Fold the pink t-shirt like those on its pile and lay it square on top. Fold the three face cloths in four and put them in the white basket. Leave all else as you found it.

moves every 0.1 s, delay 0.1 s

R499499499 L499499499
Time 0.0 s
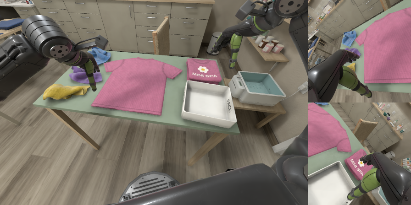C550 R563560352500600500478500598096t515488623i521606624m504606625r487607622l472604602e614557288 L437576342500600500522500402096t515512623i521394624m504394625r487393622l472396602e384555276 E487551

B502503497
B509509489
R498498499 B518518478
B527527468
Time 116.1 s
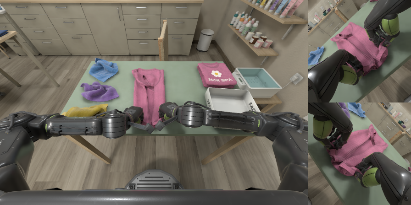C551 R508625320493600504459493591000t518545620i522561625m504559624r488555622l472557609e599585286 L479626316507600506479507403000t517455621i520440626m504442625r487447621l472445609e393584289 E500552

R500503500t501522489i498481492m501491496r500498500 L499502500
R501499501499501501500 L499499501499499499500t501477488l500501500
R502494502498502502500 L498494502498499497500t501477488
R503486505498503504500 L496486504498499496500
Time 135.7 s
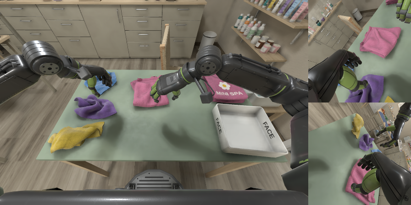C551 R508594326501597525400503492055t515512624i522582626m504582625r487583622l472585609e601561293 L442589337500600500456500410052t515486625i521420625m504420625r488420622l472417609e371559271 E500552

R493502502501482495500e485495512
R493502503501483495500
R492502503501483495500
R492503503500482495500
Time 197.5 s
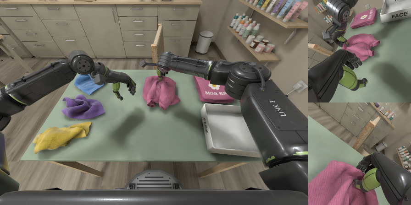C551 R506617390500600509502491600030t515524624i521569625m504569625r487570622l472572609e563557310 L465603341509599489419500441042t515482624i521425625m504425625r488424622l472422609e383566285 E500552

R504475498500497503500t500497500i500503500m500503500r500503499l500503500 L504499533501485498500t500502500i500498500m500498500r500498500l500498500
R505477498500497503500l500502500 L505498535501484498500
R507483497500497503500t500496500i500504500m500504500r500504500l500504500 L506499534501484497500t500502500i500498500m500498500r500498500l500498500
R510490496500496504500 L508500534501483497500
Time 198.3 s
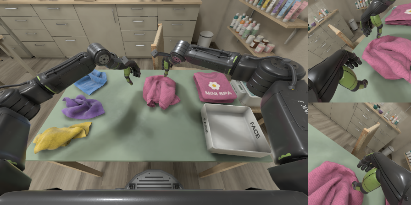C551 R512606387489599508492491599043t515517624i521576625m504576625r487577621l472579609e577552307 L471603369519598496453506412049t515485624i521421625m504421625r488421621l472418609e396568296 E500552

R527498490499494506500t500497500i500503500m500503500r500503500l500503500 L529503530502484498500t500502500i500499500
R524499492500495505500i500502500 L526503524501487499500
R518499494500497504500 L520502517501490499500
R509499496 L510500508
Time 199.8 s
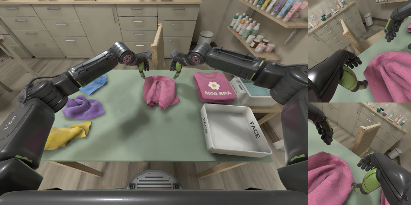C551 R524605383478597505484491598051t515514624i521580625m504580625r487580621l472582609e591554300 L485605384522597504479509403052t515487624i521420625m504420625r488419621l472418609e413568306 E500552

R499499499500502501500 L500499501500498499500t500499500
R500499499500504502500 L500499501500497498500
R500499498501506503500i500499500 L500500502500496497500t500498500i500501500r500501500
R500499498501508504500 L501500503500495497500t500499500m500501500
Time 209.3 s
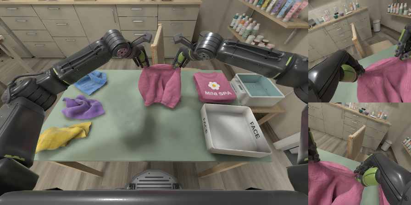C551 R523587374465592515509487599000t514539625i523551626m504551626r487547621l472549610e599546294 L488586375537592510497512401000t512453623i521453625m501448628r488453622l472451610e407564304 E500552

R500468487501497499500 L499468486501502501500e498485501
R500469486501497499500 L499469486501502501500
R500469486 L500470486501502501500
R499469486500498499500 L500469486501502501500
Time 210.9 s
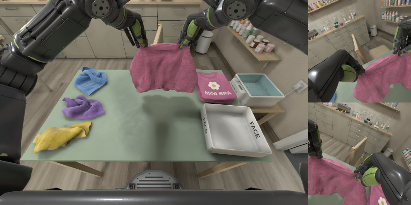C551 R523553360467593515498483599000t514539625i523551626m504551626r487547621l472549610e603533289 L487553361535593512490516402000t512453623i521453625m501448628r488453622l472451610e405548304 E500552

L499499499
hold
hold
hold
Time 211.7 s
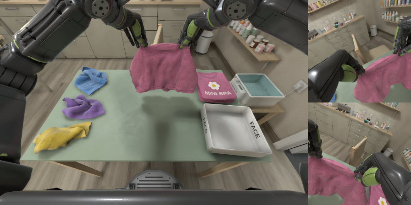C551 R523553360467593515498483599000t514539625i523551626m504551626r487547621l472549610e603533289 L487553361535593512490516402000t512453623i521453625m501448628r488453622l472451610e405548304 E500552

hold
hold
hold
hold
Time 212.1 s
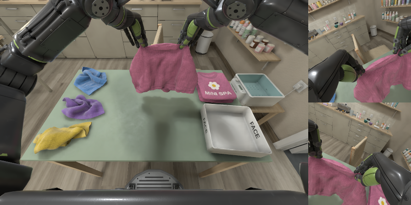C551 R523553360467593515498483599000t514539625i523551626m504551626r487547621l472549610e603533289 L487553361535593512490516402000t512453623i521453625m501448628r488453622l472451610e405548304 E500552

hold
B493500500
B479500500
R500497495 L499497495 B464500500
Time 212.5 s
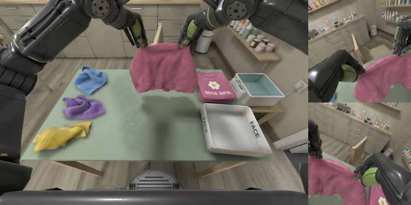C552 R522554359467593514498484599000t514539625i523551626m504551626r487547621l472550610e603533288 L487553360534593511490515402000t512453623i521453625m501448628r488453622l472451610e405548304 E500552

B453500500
B445500500
B442500500
B445500500
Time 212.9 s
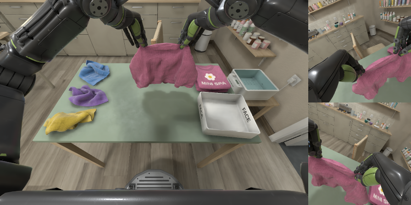C551 R523553359467593515498483599000t514539625i523551626m504551626r487547621l472550610e604533291 L487552359535593512490516402000t512453623i521453625m501448628r488453622l472451610e405548307 E500552

B453500500
B464500500
B478500500
hold
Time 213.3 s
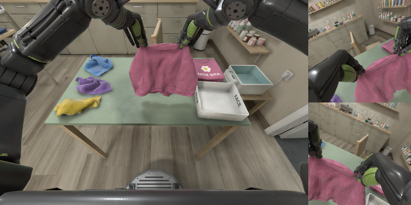C551 R523553360467593515498483599000t514539625i523551626m504551626r487547621l472549610e603533292 L487552361535593512490516402000t512453623i521453625m501448628r488453622l472451610e405548307 E500552

hold
hold
hold
hold
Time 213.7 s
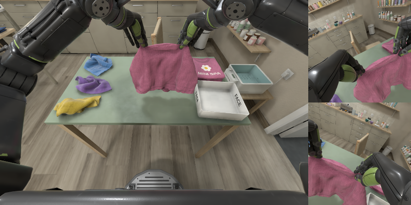C552 R523554360467593515498484599000t514539625i523551626m504551626r487547621l472549610e603533288 L487553361534593511490516402000t512453623i521453625m501448628r488453622l472451610e405548304 E500552

hold
hold
hold
hold
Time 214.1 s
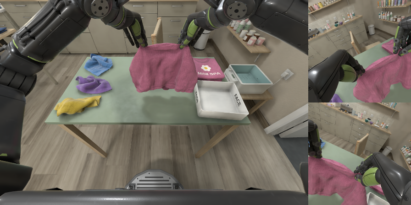C551 R523553360467593515498483599000t514539625i523551626m504551626r487547621l472549610e603533289 L487553360535593512490516402000t512453623i521453625m501448628r488453622l472451610e405548305 E500552

hold
hold
R498498494 L498498494
R496498490499500500500 L496498490499500500500
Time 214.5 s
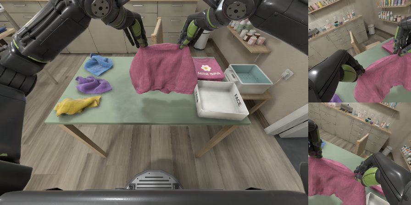C551 R523553360467593515498484599000t514539625i523551626m504551626r487547621l472549610e603533288 L487553360535593512490516402000t512453623i521453625m501448628r488453622l472451610e405548304 E500552

R494498485498499500500 L494499485498500500500
R492498482498499500500 L492499481498500500500
R490499478497499499500 L490499477497500501500
R489499474497499499500 L490499474497501501500
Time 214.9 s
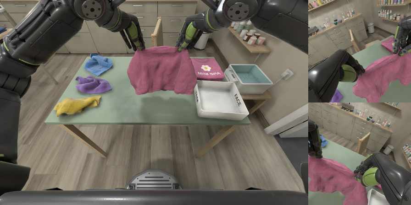C551 R520553354467593512497486599000t514539625i523551626m504551626r487547621l472549610e603533288 L485553355534593510490514401000t512453623i521453625m501448628r488453622l472451610e402548303 E500552

R490499473497499500500 L491500473497501501500
R492499473496499500500 L492501473496500501500
R494499473496498500500 L494500473496500500500
R495500473496498500500e502494496 L496500472497501500500
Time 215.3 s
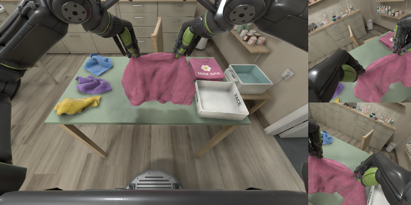C551 R516553341467594507495491600000t514539625i523551626m504551626r487547621l472549610e603531288 L481553342533594504490508401000t512453623i521453625m501448628r488453622l472451610e397548300 E500552

R496500472497499500500 L497500472497501501500
R498499470497499500500 L498500471496501501500
R500500468497499499500 L499501468496501501500
R500501466496499499500 L500502465497501500500
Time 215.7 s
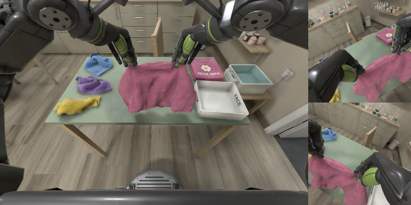C551 R515554331467594502494495600000t514539625i523551626m504551626r487547621l472549610e605529286 L479554332533594500489504401000t512453623i521453625m501448628r488453622l472451610e394547298 E500552

R499502464496498500500 L500502464497501500500e495493495
R499503465497498500500 L500503466497501501500e496494497
R499504469497499500500 L499503469497501501500e498496498
R499504475497499500500t502519493i497487495 L500504474496501501500
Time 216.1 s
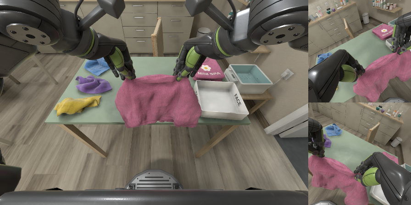C551 R514556314467594497492501600000t514539625i523551626m504551626r487547621l472549610e607528283 L479556315532595496487500401000t512453623i521453625m501448628r488453622l472451610e392545297 E500552

R500506483497499499500t502518493i497488495 L500506483496501501500
R500508489497499499500 L500507490497502500500
R500514495497499500500e502503499 L500514495
R499520498497499500500 L500520498498501500500
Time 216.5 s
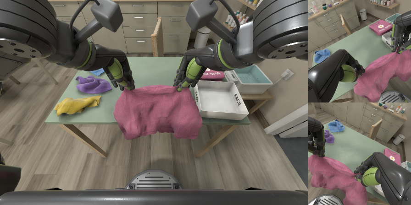C551 R514559308468594492490505599000t514539625i522551626m504551626r487547621l472549610e608528282 L479559309532594491485495401000t512453623i521453625m501448628r488453622l472451610e392545296 E500552

R500522499498499500500 L500523499
R500522499 L500522499498500500500
R500518499499500500500 L500518498
R500513499 L499513499
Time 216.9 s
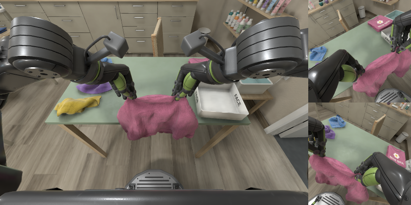C551 R514568308468594490489507599000t514539625i522551626m504551626r487547621l472549610e609532283 L479568308531594488485492401000t512453623i521453625m501448628r488453622l472451610e390552295 E500552

R500506498 L499506499500501500500
R500501498 L500501499
hold
hold
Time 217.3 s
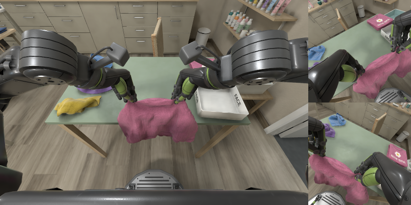C551 R514572307468594489489508599000t514539625i522551626m504551626r487547621l472549610e609534283 L479572308531594487484492402000t512453623i521453625m501448628r488453622l472451610e389554294 E500552

hold
hold
hold
L500499500
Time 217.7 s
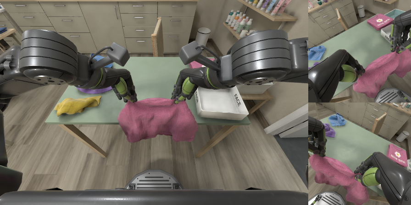C551 R514572307468594489490508599000t514539625i522551626m504551626r487547621l472549610e609534283 L479572308531594487484492402000t512453623i521453625m501448628r488453622l472451610e389554294 E500552

hold
hold
hold
hold
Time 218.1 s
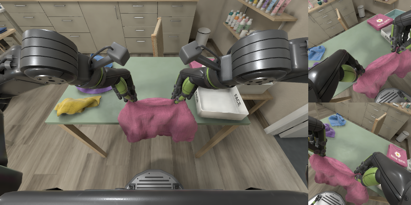C551 R514572307468594489490508599000t514539625i522551626m504551626r487547621l472549610e609534283 L479572309531594487484492402000t512453623i521453625m501448628r488453622l472451610e389554294 E500552

hold
hold
hold
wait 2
R500500505 L500500504
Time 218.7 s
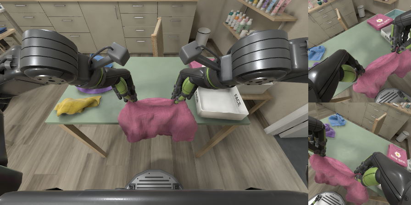C551 R514572307468594489490508599000t514539625i522551626m504551626r487547621l472549610e609534283 L479572309531594487484492402000t512453623i521453625m501448628r488453622l472451610e389554294 E500552

R500502512500499500500 L500501511
R500504520 L500504520
R501507526 L500507526
R501509527500500499500 L500509527
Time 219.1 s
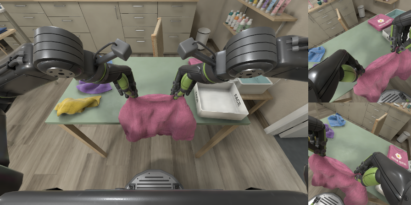C551 R514573314468594488489509599000t514539625i522551626m504551626r487547621l472549610e609536284 L479574315531594487484492402000t512453623i521453625m501448628r488453622l472451610e389556294 E500552

R500510526 L500510526500499500500
R500512525e497506505 L500513524
R501515524501500500500 L501515523
R501518523t503521492i497486495m500493497 L500517523
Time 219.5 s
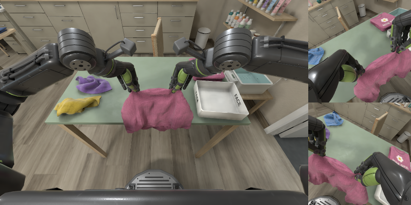C551 R514579326469594488489509599000t514539625i522551626m504551626r487547621l472549610e607539287 L480579327531594487485491402000t512453623i521453625m501448628r488453622l472451610e390559294 E500552

R501520522t503519493i497487495m500494497 L500519522
R500520521t503518493i498488495 L500521521
R500520521 L500520521501500500500
R500521521 L500520521
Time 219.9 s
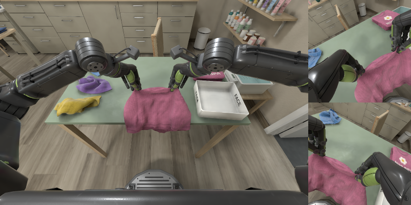C551 R514588336469594488488509599000t513538625i520550626m503550626r487547621l472549610e605544289 L480588337531594487485491402000t512453623i521453625m501448628r488453622l472451610e392565295 E500552

R501520521 L500520521e505507502
R501520520 L500520520e505506502
R501519519 L499519519
R500516515 L499515514
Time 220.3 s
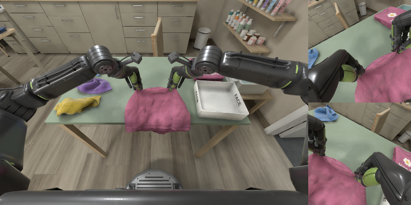C551 R515596345469594488488509599000t513538625i521550625m503550626r487547621l472549610e603549292 L480596345531594487485491402000t512453623i521453625m501448628r488453622l472451610e394568295 E500552

R500510509 L500510509
R500504503 L500504504
R500500500
hold
